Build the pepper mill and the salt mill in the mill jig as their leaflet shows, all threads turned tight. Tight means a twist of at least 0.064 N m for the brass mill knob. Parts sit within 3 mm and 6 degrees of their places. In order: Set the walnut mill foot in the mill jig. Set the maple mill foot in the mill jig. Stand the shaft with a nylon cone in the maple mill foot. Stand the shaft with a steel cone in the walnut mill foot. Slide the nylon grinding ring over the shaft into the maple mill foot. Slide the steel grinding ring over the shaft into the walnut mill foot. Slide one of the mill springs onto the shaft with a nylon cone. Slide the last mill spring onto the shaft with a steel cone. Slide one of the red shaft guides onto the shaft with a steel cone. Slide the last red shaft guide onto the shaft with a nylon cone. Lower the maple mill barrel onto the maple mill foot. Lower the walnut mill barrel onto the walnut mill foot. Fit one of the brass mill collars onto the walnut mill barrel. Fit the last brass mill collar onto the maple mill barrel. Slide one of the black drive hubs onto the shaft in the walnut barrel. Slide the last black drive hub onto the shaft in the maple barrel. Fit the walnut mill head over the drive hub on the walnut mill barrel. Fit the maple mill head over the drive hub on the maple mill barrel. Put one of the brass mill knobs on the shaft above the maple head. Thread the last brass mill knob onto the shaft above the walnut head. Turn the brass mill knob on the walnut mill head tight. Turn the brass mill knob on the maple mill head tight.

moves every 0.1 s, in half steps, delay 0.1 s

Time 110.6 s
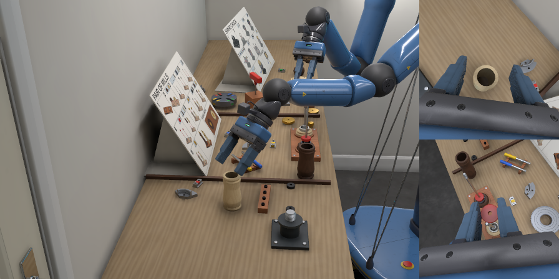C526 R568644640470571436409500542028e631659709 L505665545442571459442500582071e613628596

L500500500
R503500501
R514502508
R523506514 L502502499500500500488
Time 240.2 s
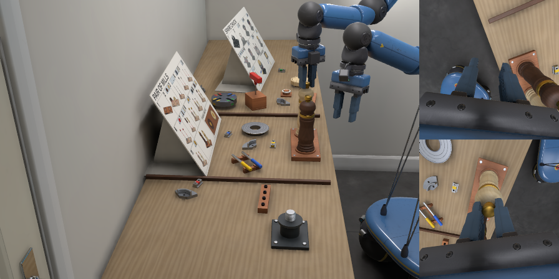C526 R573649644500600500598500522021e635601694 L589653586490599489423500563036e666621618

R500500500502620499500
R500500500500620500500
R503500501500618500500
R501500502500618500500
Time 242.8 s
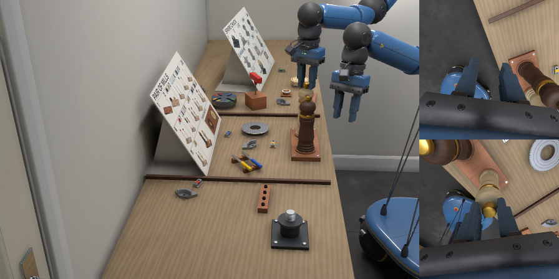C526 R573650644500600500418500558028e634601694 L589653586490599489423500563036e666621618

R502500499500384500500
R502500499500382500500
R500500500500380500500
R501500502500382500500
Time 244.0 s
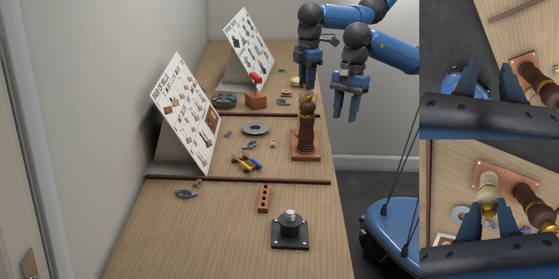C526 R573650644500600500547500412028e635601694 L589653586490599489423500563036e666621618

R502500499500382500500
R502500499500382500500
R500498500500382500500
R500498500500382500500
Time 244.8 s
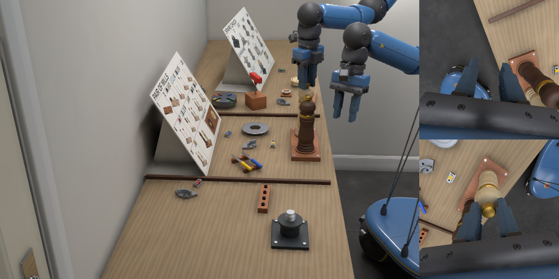C526 R573650644501600500575499566028e634600694 L589653586490599489423500563036e666621618

R500500500498382501500
R500500500498382501500
R500500500500382500500
R502498499500390500486
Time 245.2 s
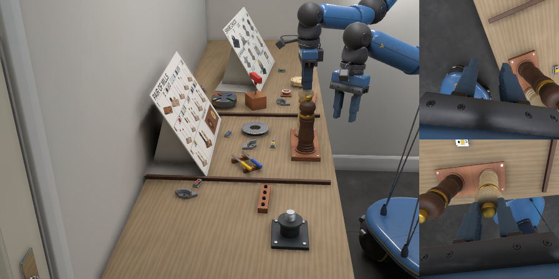C526 R573650644500600500495500600028e634601694 L589653586490599489423500563036e666621618

R502498499500432500500
R501500502500476500500
hold
R500500500500508500500
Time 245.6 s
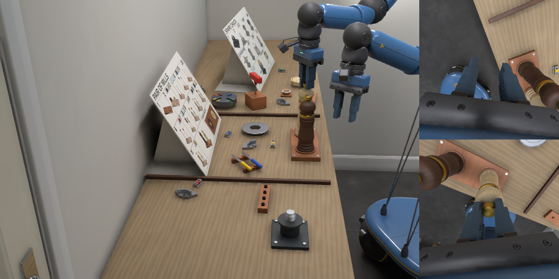C526 R573650644500600500454500589021e634600694 L589653586490599489423500563036e666621618

R500500500500550500500
R500500500500596500500
R500500500500616500490
R500500500501618502500
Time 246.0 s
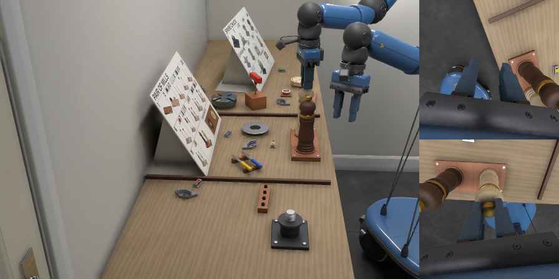C526 R573650644500600500501500600021e634600694 L589653586490599489423500563036e666621618

R501500502501618502500
R501500502500618500500
R501500502500618500500
R500500500502618499500
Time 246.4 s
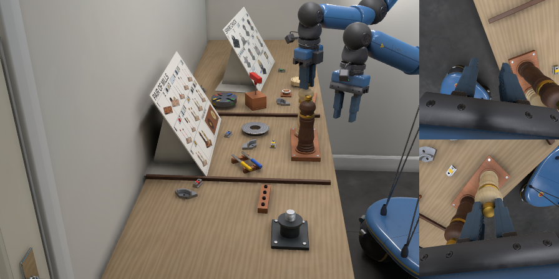C526 R573650644500600500579500561021e635601694 L589653586490599489423500563036e666621618

R500500500502618499500
R501500502500618500500
R503500501500618500500
R501500502500620500500
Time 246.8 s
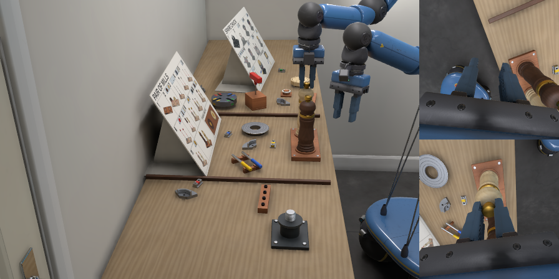C526 R573650644500600500597500477021e635601694 L589653586490599489423500563036e666621618

R501500502500618500500
R501500502499618498500
R502500499499620498500
R502500499502620499500
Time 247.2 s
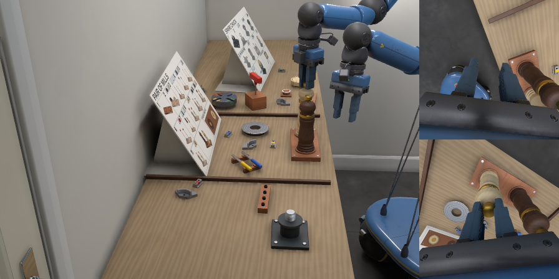C526 R573650644500600500542500409021e635601694 L589653586490599489423500563036e666621618

R502500499502618499500
R501500502500618500500
R501500502500618500500
R500500500500618500500
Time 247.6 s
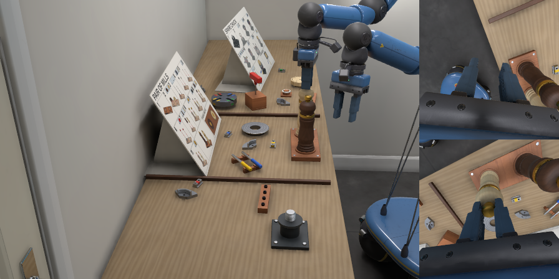C526 R573650644500600500455500411021e635601694 L589653586490599489423500563036e666621618

R500500500500618500500
R501500502500618500500
R501500502500618500500
R500500500500618500500
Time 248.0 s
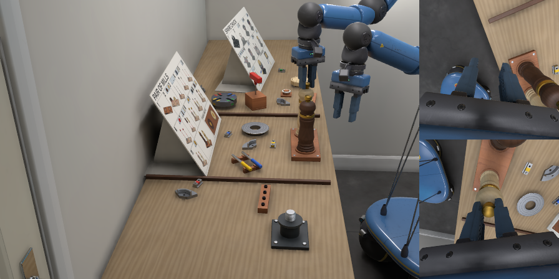C526 R573650644500600500402500479021e635601694 L589653586490599489423500563036e666621618

R502500499500618500500
R502500499500612500510
R501500502500570500507
hold
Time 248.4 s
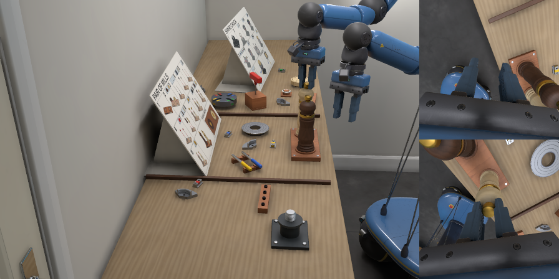C526 R573650644500600500419500558021e635601694 L589653586490599489423500563036e666621618

hold
R500500500502500499500
hold
hold
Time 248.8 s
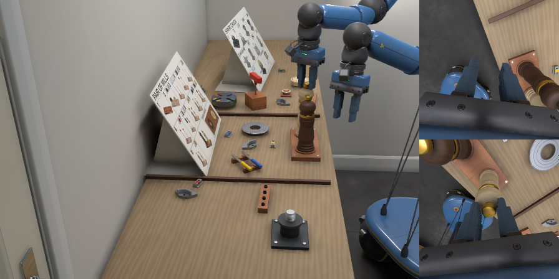C526 R573650644500600500421500562028e635601694 L589653586490599489423500563036e666621618

hold
R500498500500454500500
R500498500500406500500
R502498499500390500500
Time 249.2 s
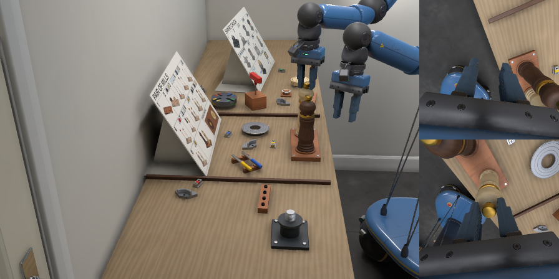C526 R573650644500600501409500541028e634600694 L589653586490599489423500563036e666621618

R502498499500390500500
R501500502499390498500
R501500502499388498500
R500500500500388500500
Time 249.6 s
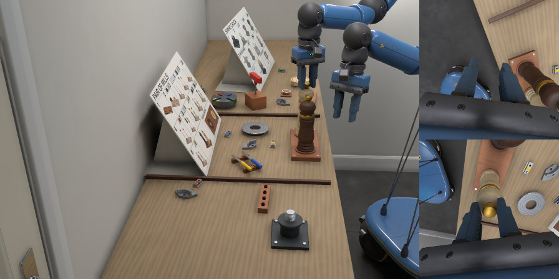C526 R573650644500600500409501460028e634600694 L589653586490599489423500563036e666621618

R500498500500390500500
R500498500500390500500
R500498500500390500500
R501500502499388498500
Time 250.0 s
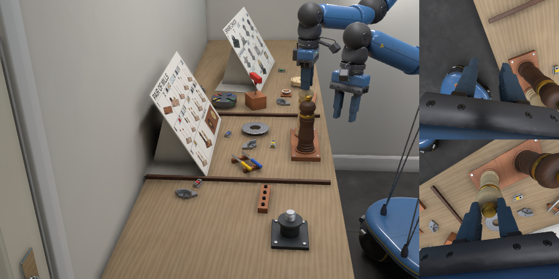C526 R573650644500600500469500405028e634600694 L589653586490599489423500563036e666621618

R501500502499388498500
R500500500500390500500
R502500499500390500500
R502498499500388500500
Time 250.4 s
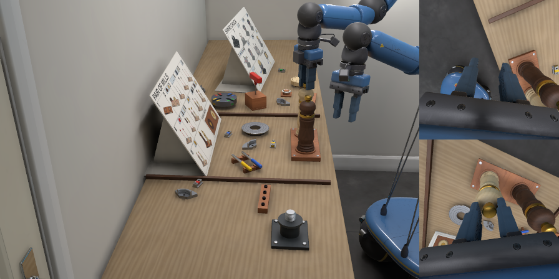C526 R573650644500600500551500414028e634600694 L589653586490599489423500563036e666621618

R500498500500388500500
R500500500500390500500
R500500500500398500486
R501498502500436500500
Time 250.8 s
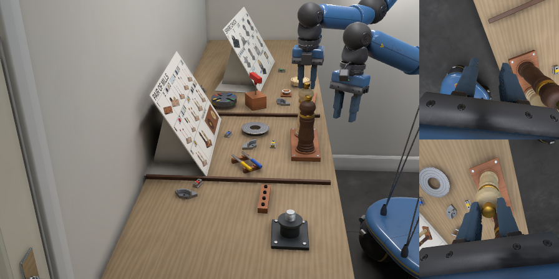C526 R573650644500600500598500480028e634600694 L589653586490599489423500563036e666621618

hold
R500500500500496500500
hold
hold
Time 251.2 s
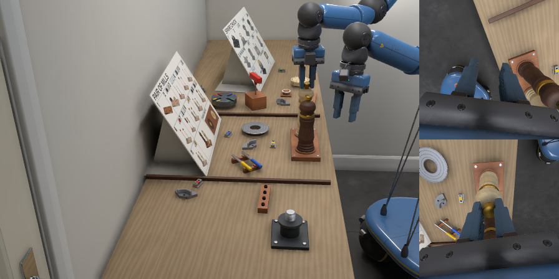C526 R573650644500600500600500499021e634600694 L589653586490599489423500563036e666621618

R500500500500508500500
R500500500500548500490
R500500500500588500500
R501500502500606500500
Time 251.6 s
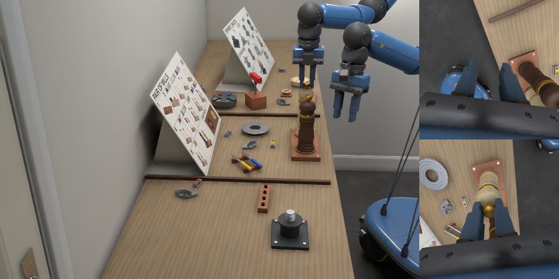C526 R573650644500600500597500474021e634600694 L589653586490599489423500563036e666621618

R501500502500610500500
R500500500500612500500
R500500500500610500500
R500500500501610502500
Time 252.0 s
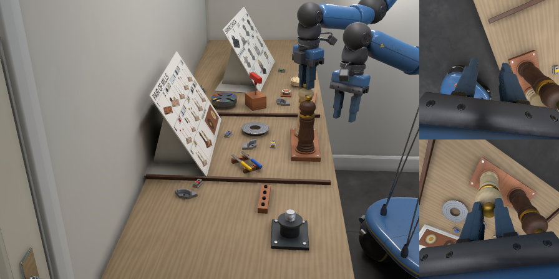C526 R573650644501600500546500411021e634600694 L589653586490599489423500563036e666621618

R501500502501610502500
R501500502500610500500
R501500502500610500500
R501500502502612499500
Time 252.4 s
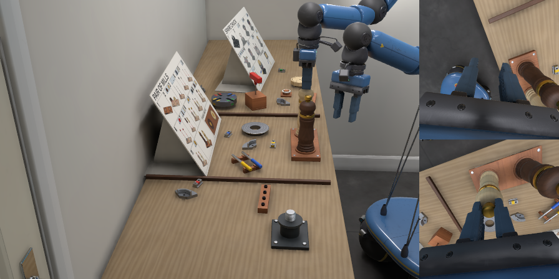C526 R573650644500600500465500406021e635601694 L589653586490599489423500563036e666621618

R501500502502612499500
R500500500500612500500
R500500500500612500500
R500500500500612500500
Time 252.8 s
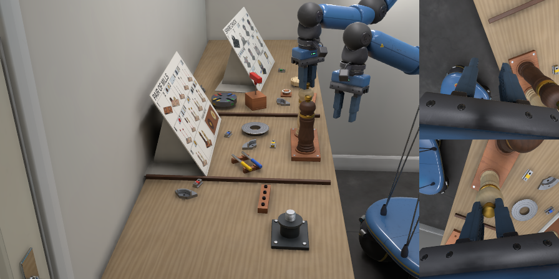C526 R573650644500600500407500463022e634601694 L589653586490599489423500563036e666621618

R500500500500604500500
R502500499500566500500
R502500499500524500500
hold
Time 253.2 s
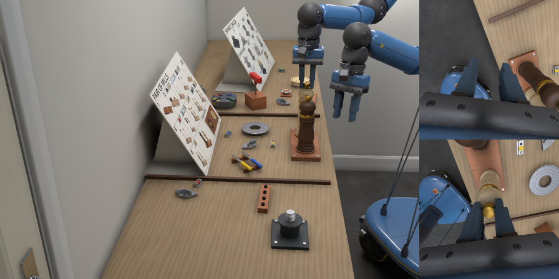C526 R573650644500600500402500522021e634601694 L589653586490599489423500563036e666621618

R501500502500502500500
hold
R501500502500502500515
hold
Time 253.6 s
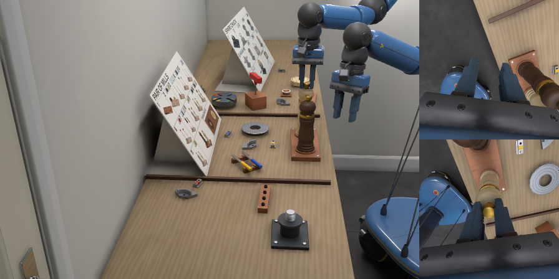C526 R573650644500600500402500522021e635601694 L589653586490599489423500563036e666621618

hold
hold
hold
hold
R500496500
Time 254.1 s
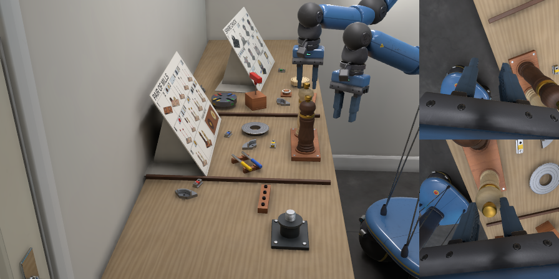C526 R573650644500600500403500523036e635601694 L589653586490599489423500563036e666621618

R500480500
R500462500
R503452501497500502500
R508452505492502503524
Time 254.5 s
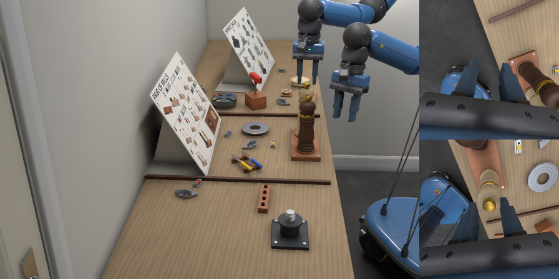C526 R573645644500600499403500523036e634600694 L589653586490599489423500563036e666621618

R518474517482508505500
R528498530469512508500
R542500544466514510500
R555492553469516510500
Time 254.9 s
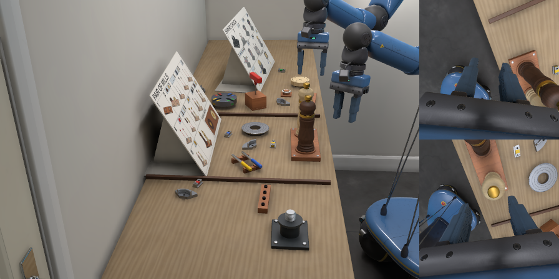C526 R577640649494598483404500529060e639610701 L589653586490599489423500563036e666621618

R557486554474514507500
R551486548480512506500
R535490530489508505500
R515496512
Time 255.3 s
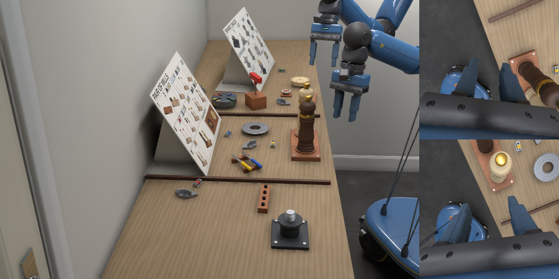C526 R589637660486593466408500539060e651626714 L589653586490599489423500563036e666621618

R501500502
hold
hold
hold
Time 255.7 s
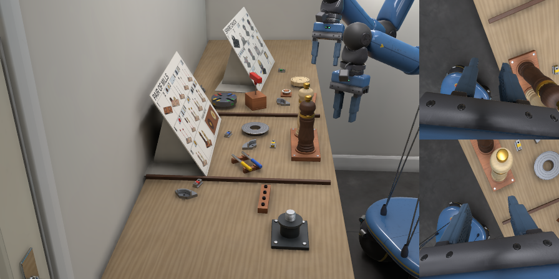C526 R589637660485593466408500539060e653628716 L589653586490599489423500563036e666621618

hold
hold
R498500501
hold
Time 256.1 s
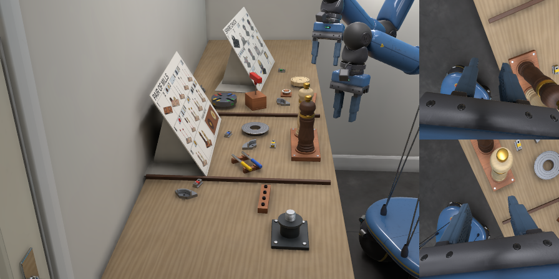C526 R589637660485593466408500539060e653628716 L589653586490599489423500563036e666621618

R500500500
hold
hold
hold
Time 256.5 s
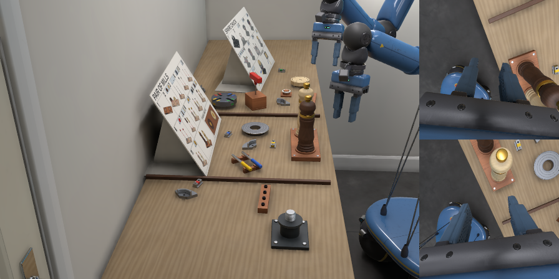C526 R589637660485593466408500539060e653628716 L589653586490599489423500563036e666621618

hold
hold
hold
hold
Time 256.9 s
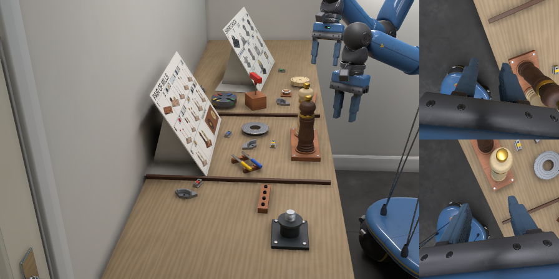C526 R589637660485593466408500539060e653628716 L589653586490599489423500563036e666621618

done
